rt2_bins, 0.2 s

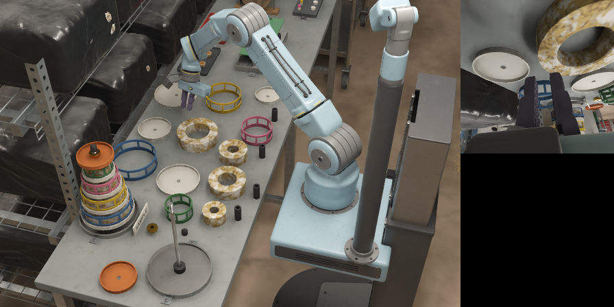R 585 -225 96, 10 35 -93, -96 29 0, 14. Base. Camera -85 1289 1382, 24 -70 -68, -95 -30 -3

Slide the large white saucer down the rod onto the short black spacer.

0 137 92 125 124 129 111 206 128 128 128
